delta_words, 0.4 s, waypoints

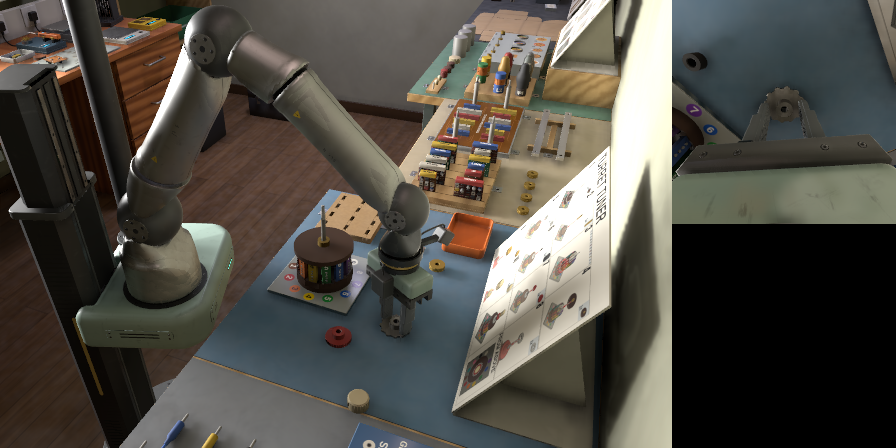R 96 683 707, 0 100 0, 58 0 -81, 38. Base. Camera 703, 0 57 82, 100 1 0

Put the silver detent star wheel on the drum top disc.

R right 0 close 23 B500500500
